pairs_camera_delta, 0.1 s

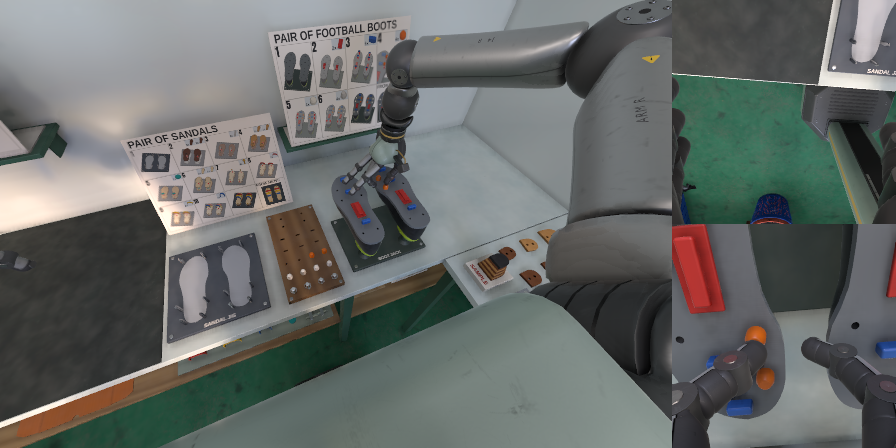R 130 -124 714, -3 60 80, -93 27 -24, 23, tips 0 -21 145, 23 102 129, 0 19 147, -23 102 130. L -539 80 350, 0 60 80, 93 -29 21, 126, tips 0 76 145, 23 -74 147, 0 -74 147, -23 -74 147. Base. Head -21 53. Camera 661, 0 -60 -80

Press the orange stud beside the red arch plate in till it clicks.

R: position x=-1 y=+7 z=+7 rotation rx=+0.0 ry=+0.0 rz=+0.0 grip=+1 thumb thumb_x=+0 thumb_y=+0 thumb_z=+0 index index_x=+0 index_y=+0 index_z=+0 middle middle_x=+0 middle_y=+0 middle_z=+0 ring ring_x=+0 ring_y=+1 ring_z=+0 | L: position x=+0 y=+0 z=+0 rotation rx=-0.1 ry=+0.0 rz=+0.0 | base forward=+0 left=+0 turn_left=+0.0
